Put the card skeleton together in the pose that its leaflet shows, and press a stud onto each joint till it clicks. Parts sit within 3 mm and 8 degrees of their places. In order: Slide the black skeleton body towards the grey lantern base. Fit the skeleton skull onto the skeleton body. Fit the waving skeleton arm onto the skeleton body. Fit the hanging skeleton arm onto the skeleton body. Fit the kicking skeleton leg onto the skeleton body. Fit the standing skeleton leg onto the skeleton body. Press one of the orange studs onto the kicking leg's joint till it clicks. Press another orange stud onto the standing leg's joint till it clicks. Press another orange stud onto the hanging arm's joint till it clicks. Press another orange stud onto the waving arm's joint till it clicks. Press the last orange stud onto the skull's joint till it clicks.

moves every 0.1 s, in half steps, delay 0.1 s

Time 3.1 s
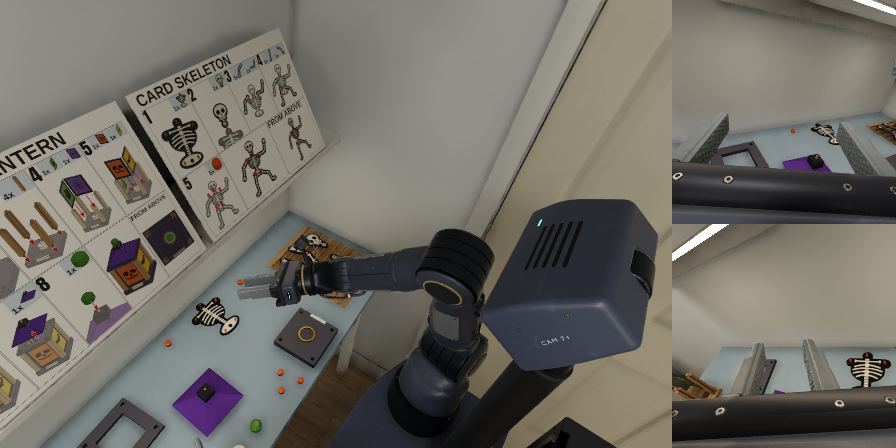C545 R464692385406533501514535593038e549614343 L444699301448507585585494552110e491618246

R466604538505516475500e400556480
R469600537505516475500e411562482
R468600539507516476500
R468600539508516475500
R468600539510514476500
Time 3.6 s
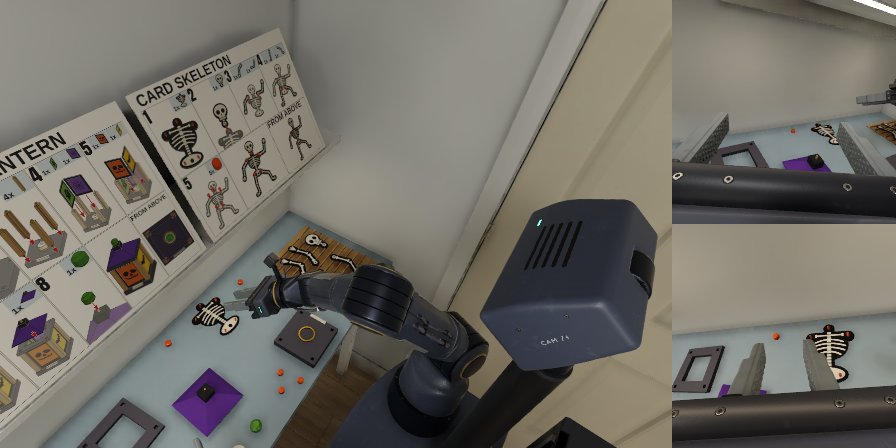C545 R453721396417554517535524591038e524631339 L444699301448507585585494552110e491618246

R468596539512514477500e435574492
R468596539513514475500e441576493
R471584534512512477500e452568499
R474572531512510479500
R481554524511506486500
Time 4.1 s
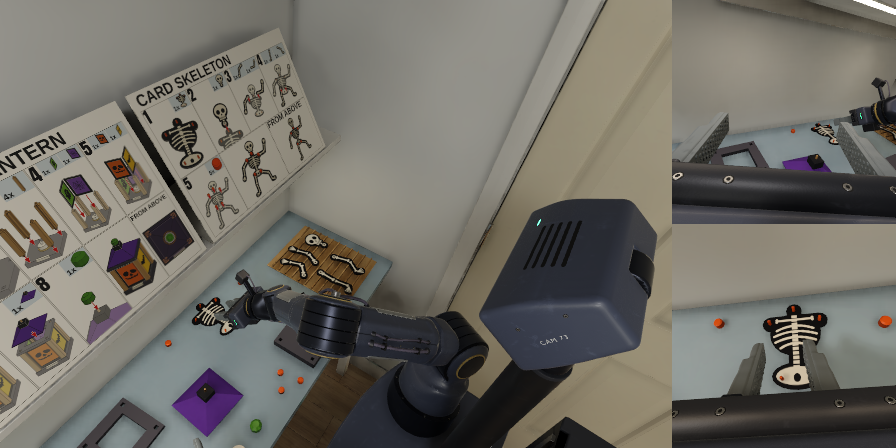C545 R444746405433567532548506587038e510650339 L444699301448507585585494552110e491618246

R488534516508504491500
R495516509504502493500
hold
hold
hold
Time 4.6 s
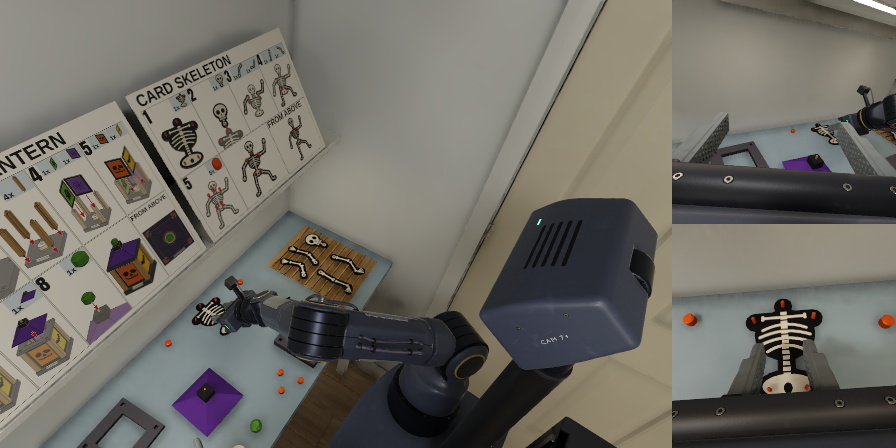C545 R442751407438570536550500587038e507653340 L444699301448507585585494552110e491618246

hold
hold
R504496500
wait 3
R502518501
R502536501
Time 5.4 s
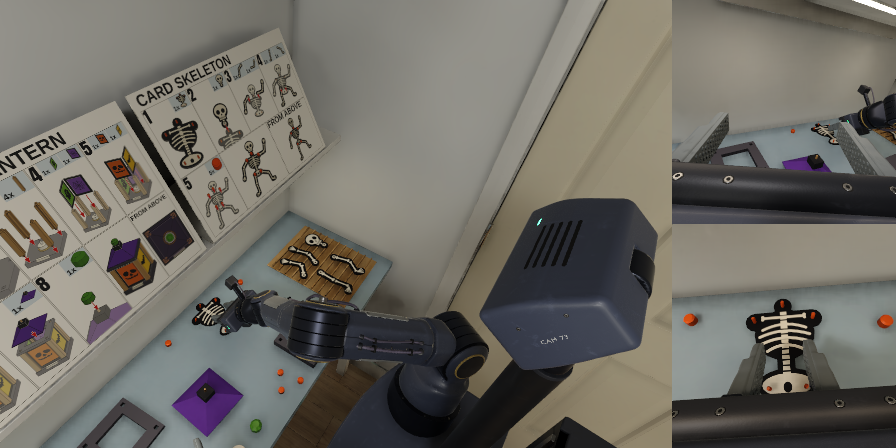C545 R443751407438569536550500587038e507654340 L444699301448507585585494552110e491618246

R502542501
R502532501501500503500
R504518500
R503504499
hold
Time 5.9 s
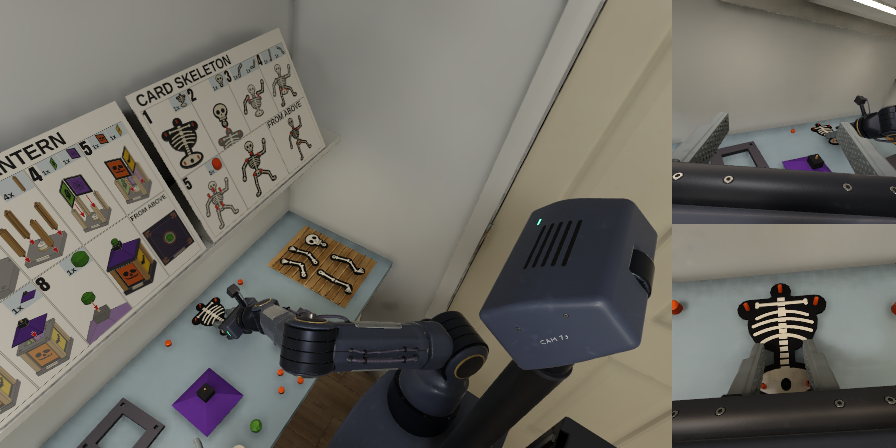C545 R443759408437569536550500587038e504663337 L444699301448507585585494552110e491618246

hold
R503498499500500500462
hold
hold
hold
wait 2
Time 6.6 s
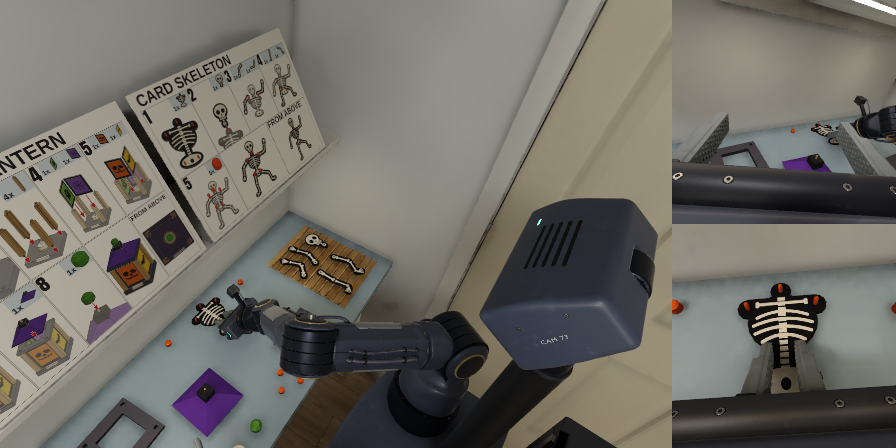C545 R443759407437569536550500587021e504662337 L444699301448507585585494552110e491618246

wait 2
R509488496500498500500
R517480491500492500500
R528482484500486500500
R537492478500480500500
R540500475499480502500
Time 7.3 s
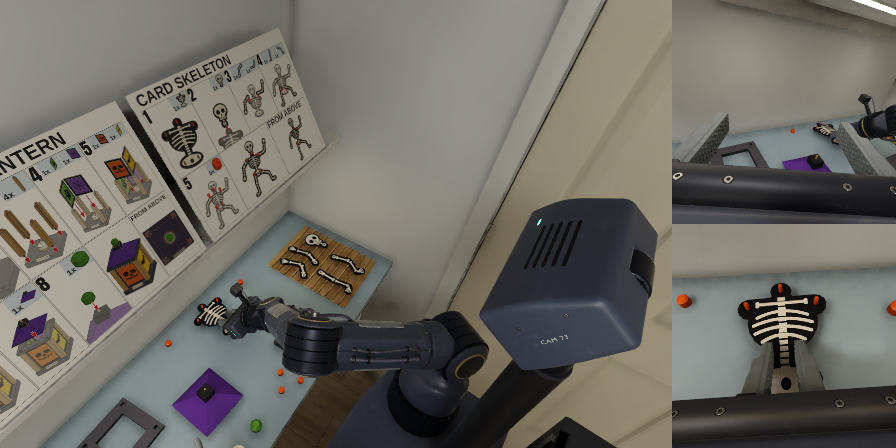C545 R447756405435569532543500590021e506659336 L445699301448507585585494552110e491618246

R537506478499482502500
R524512487500488500500
R510514494500494500500
R505510499
hold
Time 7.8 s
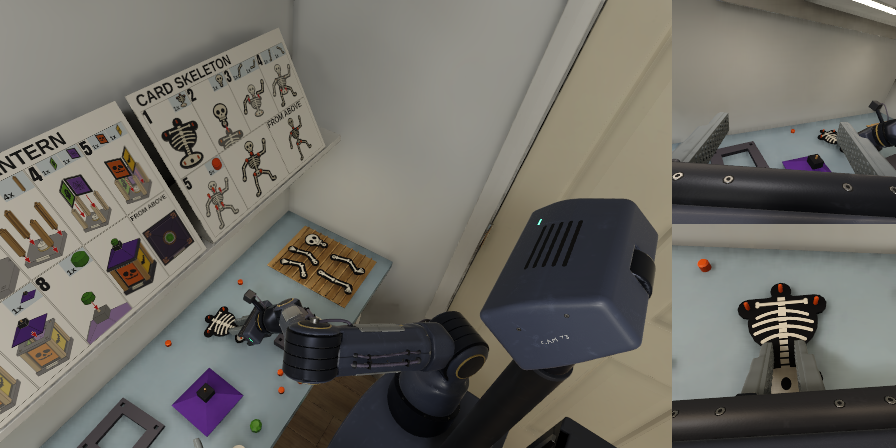C545 R453759401431569524532500595021e505662335 L444699301448507585585494552110e491618246

hold
hold
R502498501500500500517
hold
hold
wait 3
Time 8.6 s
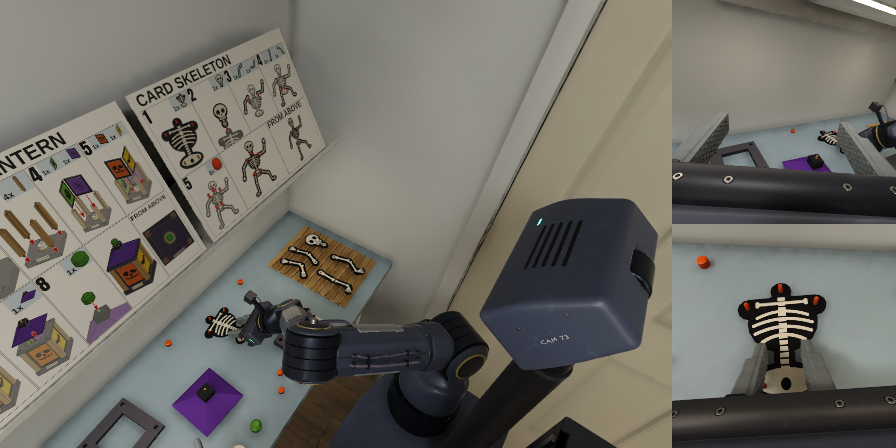C545 R453759401431569524532500595038e505662335 L444699301448507585585494552110e491618246

hold
hold
R506482506500500500510e505488499
R512462514
R528452535500502500500
R541452559
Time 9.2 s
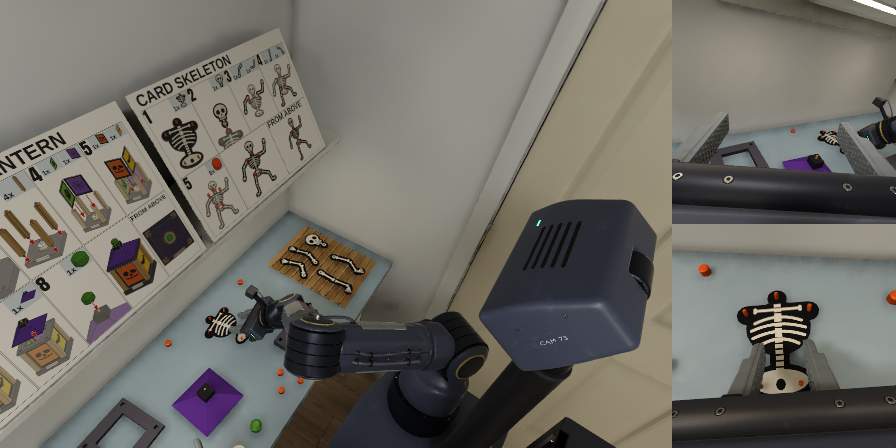C545 R456752405432569524533500594048e507656337 L444699301448507585585494552110e491618246

R551462575500504500500e502470559
R557472585e498482566
R558484586500504500500e495492571
R561490590e496498577
R560494587500504500500e498504578
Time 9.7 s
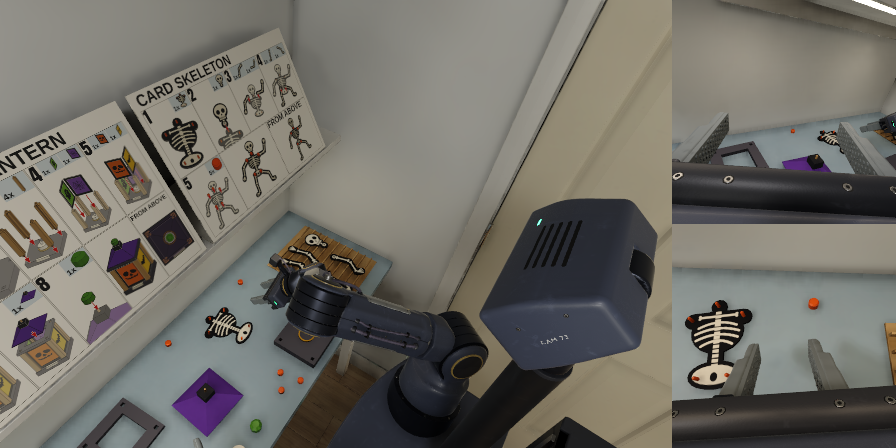C545 R470746427432569526536500593048e507651356 L444699301448507585585494552110e491618246

R560496587e500508582
R560498587499504502500e501510580
R560500587500504500500e506514580
R560498587500504500500e512514582
R562498588500504500500e517516582
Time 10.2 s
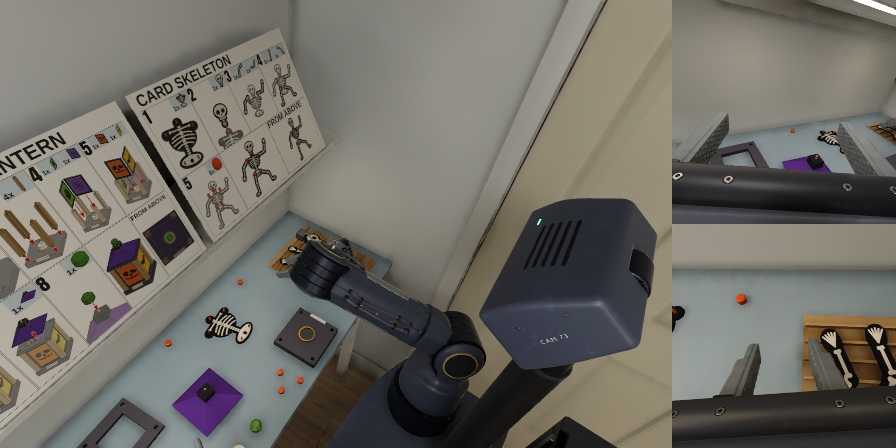C545 R486746451433569528539500592048e508654378 L445699301448507585585494552110e491618246

R562500588500504500500e519518581
R561502590502504501500e524522582
R559504589502506501500e527524579
R558506583e529528573
R552508573500504500500e528528563
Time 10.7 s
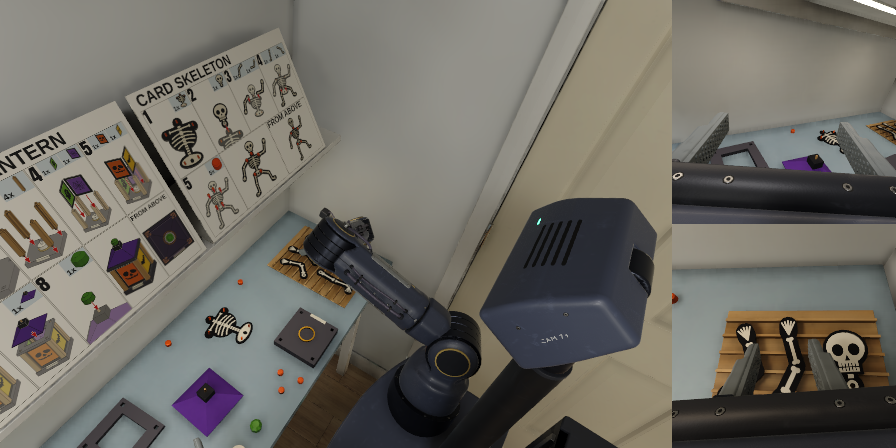C545 R501747474434569531543500590048e514660399 L445699301448507585585494552110e491618246

R546510564e526528555
R534508548500502500500e523522544
R523506532e516516528
R513502517
hold
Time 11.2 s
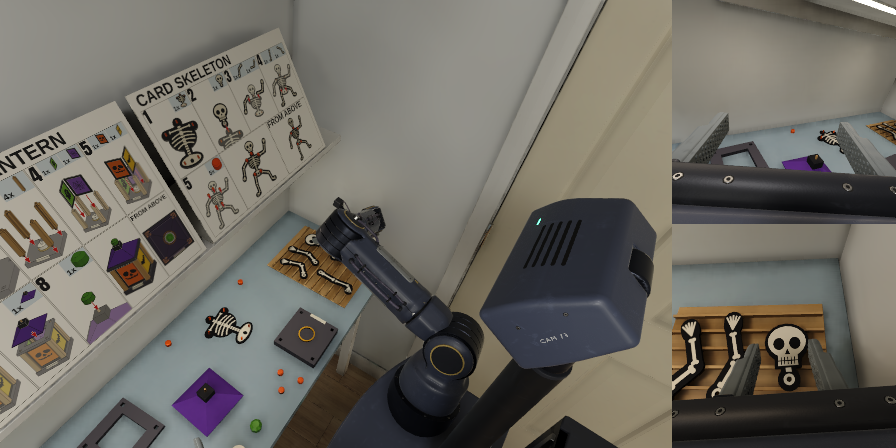C545 R509749486435569532544500590048e519665409 L445699301448507585585494552110e491618246

hold
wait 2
R501500498
R499500497
hold
hold
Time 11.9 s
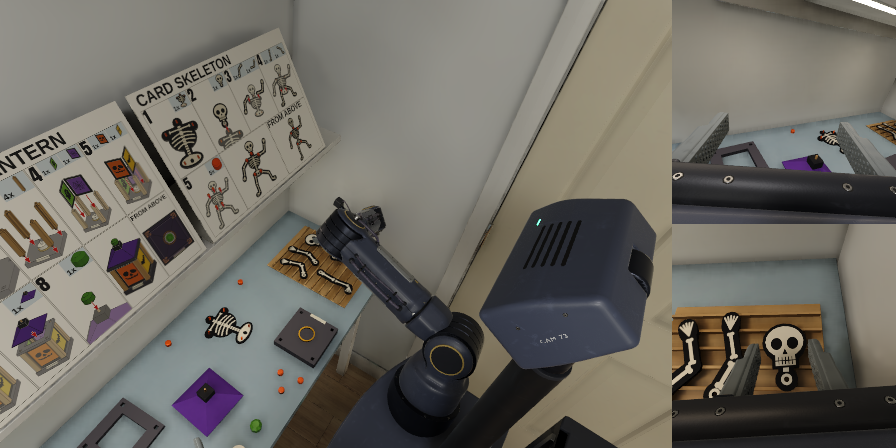C545 R509749486435569532544500590048e519665409 L445699301448507585585494552110e491618246

hold
R504514498500502500500
R504530498
R504534498
R503526499
R501514498e496516502
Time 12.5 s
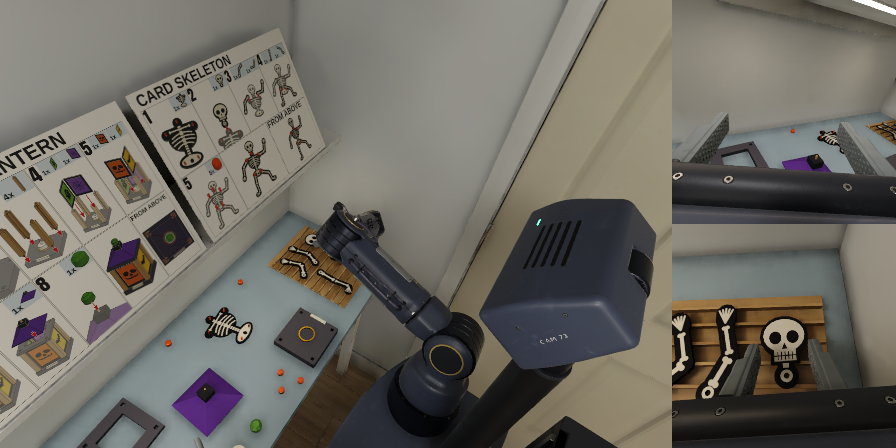C545 R509755486435569532545500589048e519668410 L445699301448507585585494552110e491618246

R503504499
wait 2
R501498498500500500460
R501498498500500500460
R501498498500500500460
hold
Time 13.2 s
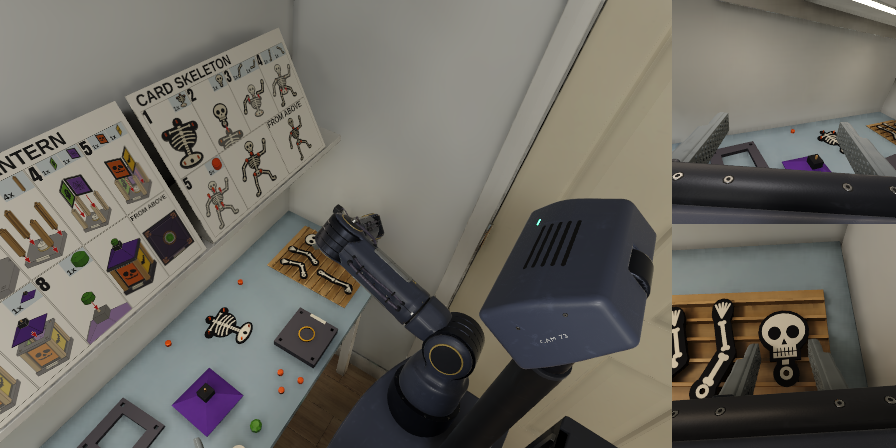C545 R509756486435569532545500589048e519669410 L445699301448507585585494552110e491618246

hold
R502498501502500501466
hold
R501500498
hold
hold
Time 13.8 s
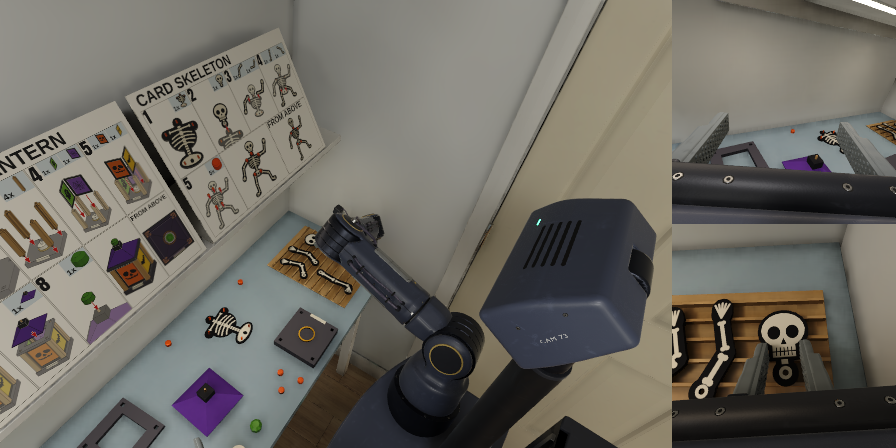C545 R509756486435569533545500589031e519669410 L445699301448507585585494552110e491618246

hold
R497480493
R486462485500498500500
R463456464e481464458
R442462445500496500500e468466439
R429470432500496500500e466466428
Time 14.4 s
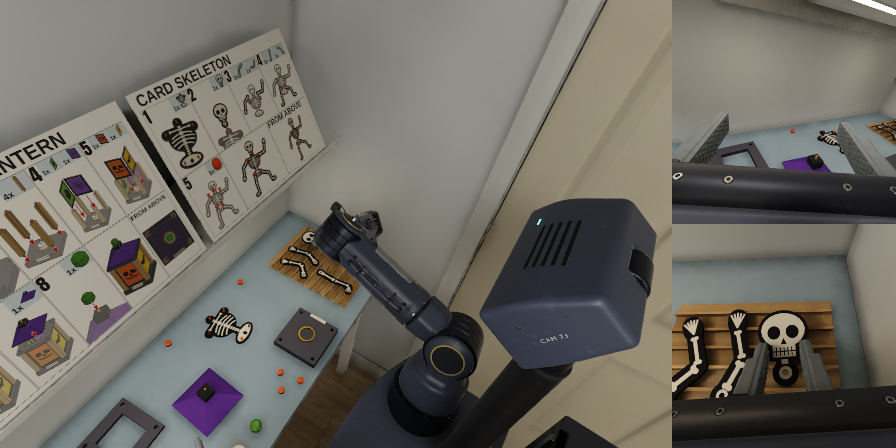C545 R503749480435569532544500590031e515662402 L445699301448507585585494552110e491618246

R426478428500496500500e469472426
R425486427500496500500e472478425
R421490425499494502500e475482425
R423492426499494502500e478484427
R424494425500496500500e483486427
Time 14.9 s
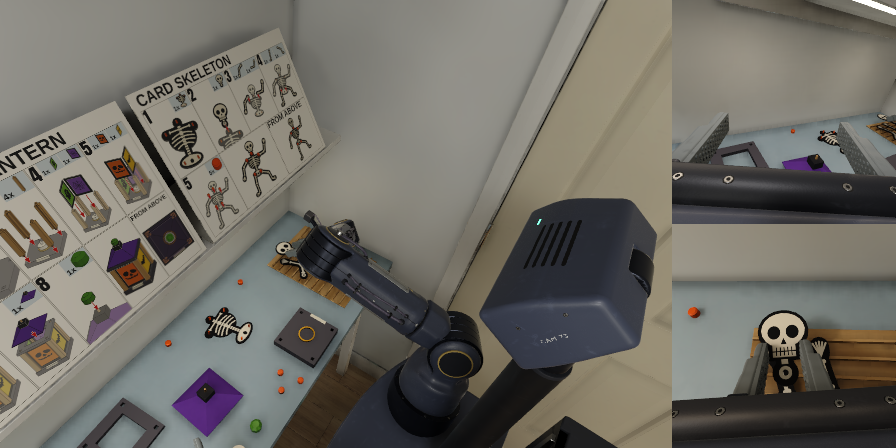C545 R483745461433569529540500592031e508656382 L445699301448507585585494552110e491618246

R422494424500496500500e486488426
R425496427500494500500e487494432
R425500427e489500436
R426504428500496500500e492502439
R434506435502496501500e494506448
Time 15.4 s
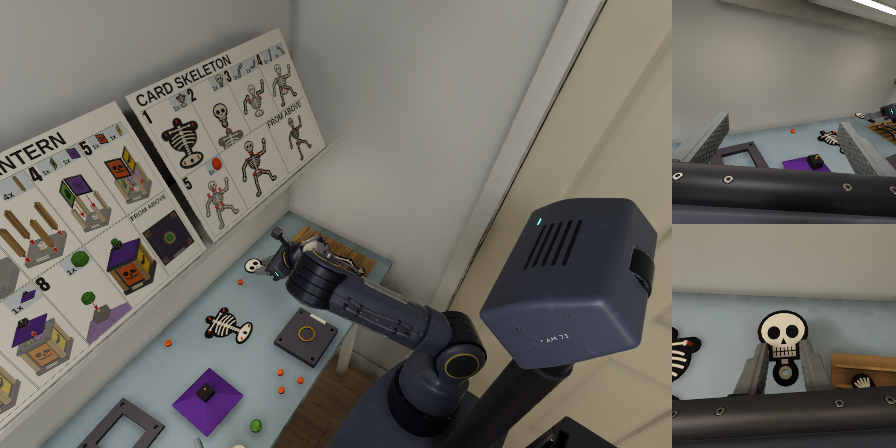C545 R462745440432569526536500593031e505655363 L444699301448507585585494552110e491618246

R445506444500496500500e495508457
R457506458
R471504471499498502500
R486504485
hold
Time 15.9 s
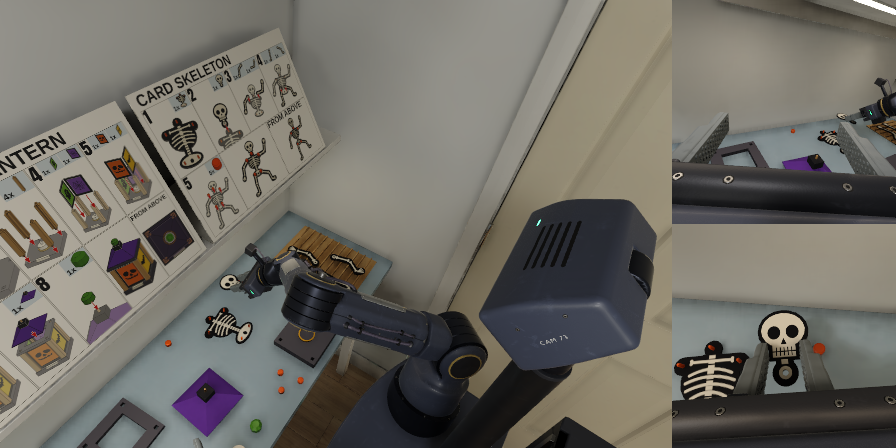C545 R449746428431569524534500594031e504656356 L444699301448507585585494552110e491618246

hold
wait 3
R503498502
hold
hold
hold
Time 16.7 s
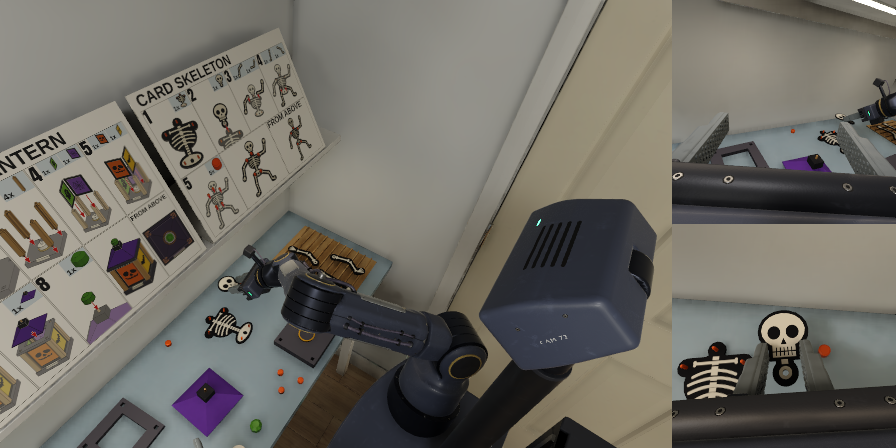C545 R449746428431568524534500594031e504656356 L444699301448507585585494552110e491618246

R489500487
R476504474
R462508461e496512472
R457510456e495516469
R451510453e497514470
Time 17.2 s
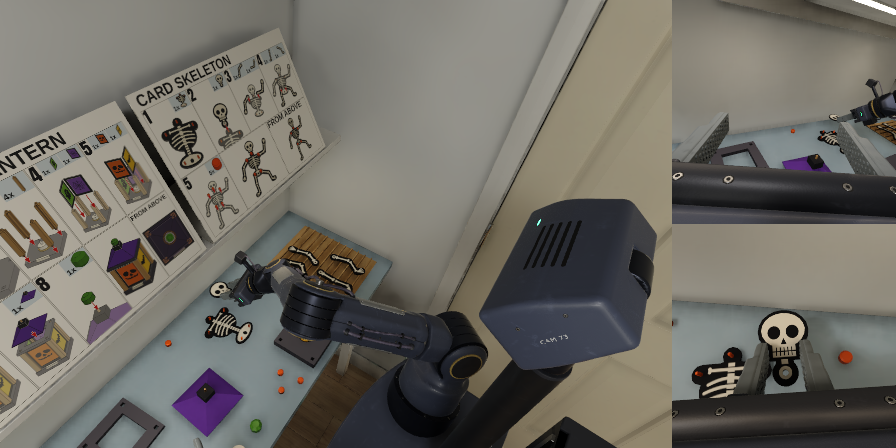C545 R441748421431569524534500594031e504658351 L444699301448507585585494552110e491618246

R453510454e497512477
R455514455e497514477
R459516459e495520481
R474520473
R488524488
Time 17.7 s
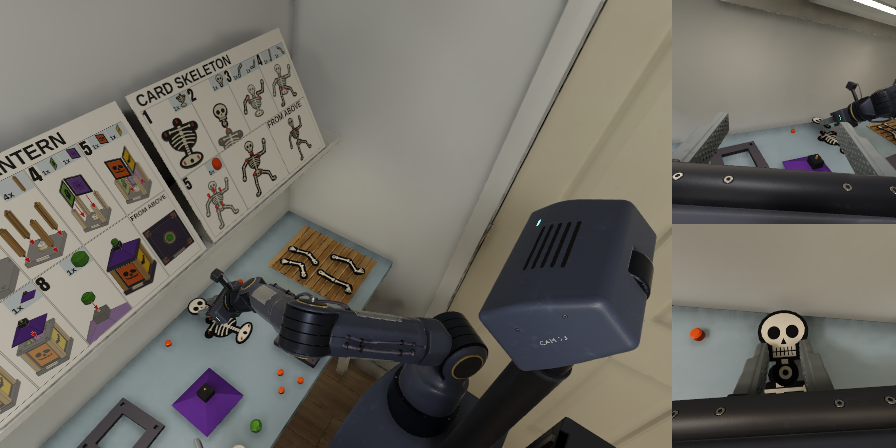C545 R430753410432569525534500594031e503662345 L444699301448507585585494552110e491618246

R498522496
R503518499
R503512499
R502512501
hold
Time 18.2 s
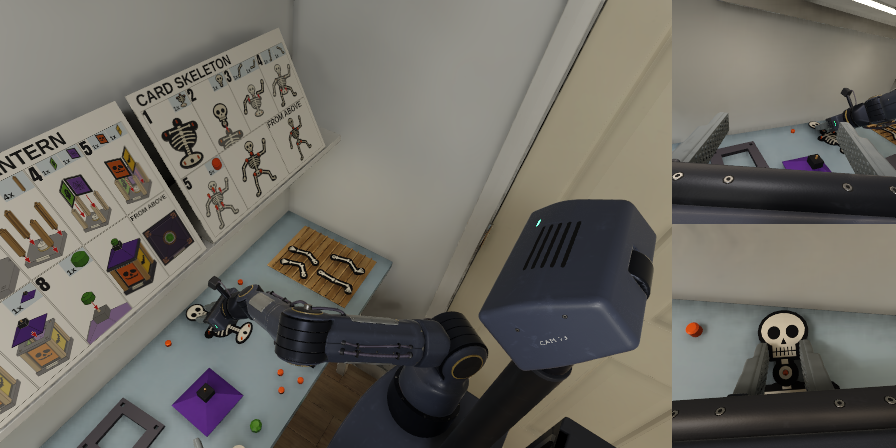C545 R429758409431568524534500594031e501667345 L445699301448507585585494552110e491618246

hold
hold
R503498499500500500517
hold
hold
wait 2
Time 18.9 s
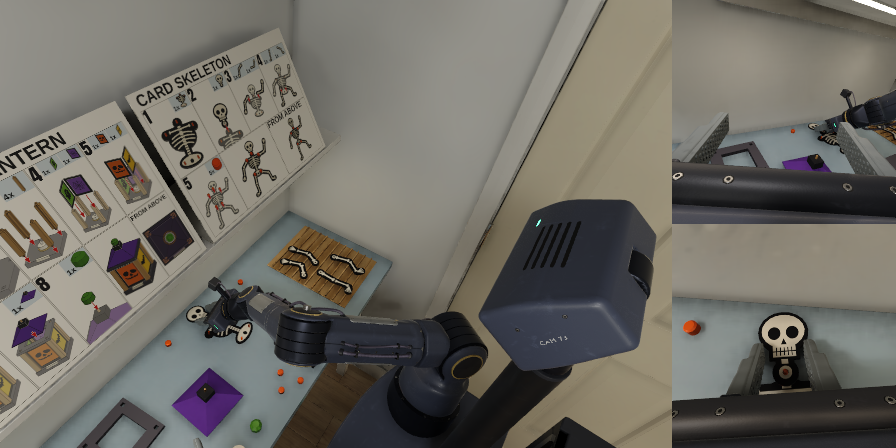C545 R429758409431569524534500594048e501667345 L444699301448507585585494552110e491618246

hold
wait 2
R509480505500498500486
R518462513
R537454531500498500500e511462513
R558454548500496500500e510464522
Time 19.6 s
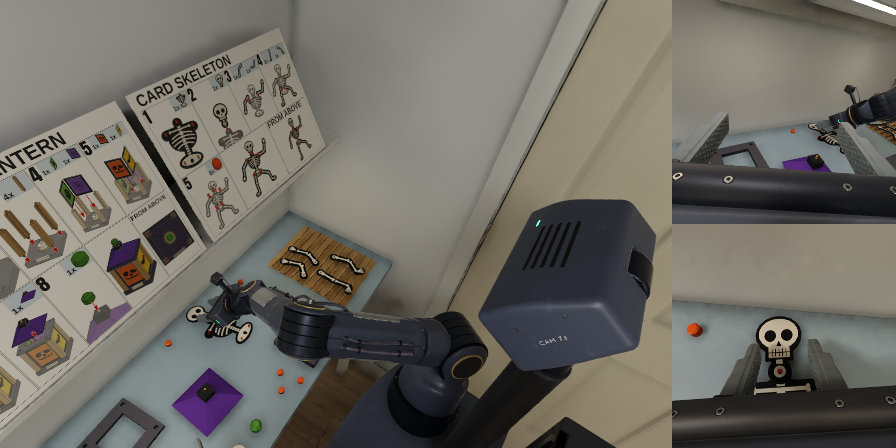C545 R433752412431569524532500595034e503661346 L445699301448507585585494552110e491618246

R573464562500494500500e508468537
R580476566501494498500e506476548
R581484567499494497500e505484554
R581490567498494499500e505490559
R585496569500494500500e505496566
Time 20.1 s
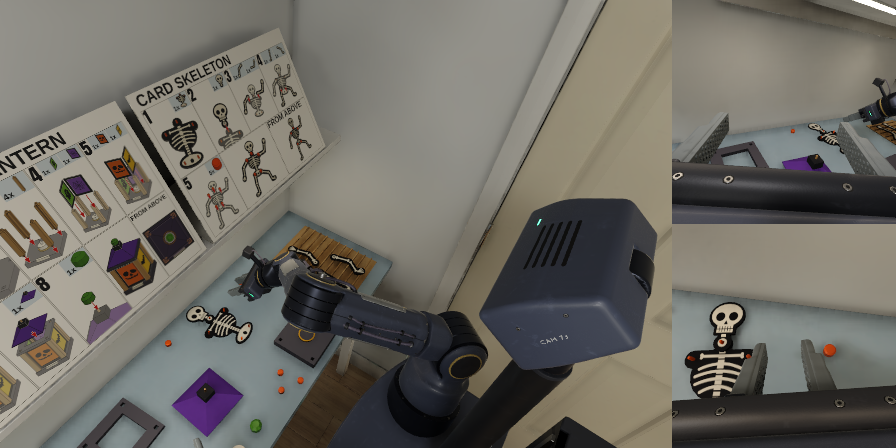C545 R454746430431569520527500596034e505655359 L444699301448507585585494552110e491618246

R583500568500494500500e506500569
R581500567498494499500e508504572
R581500567498494499500e511506576
R583504568500494500500e515510581
R581506567500496500500e518514580
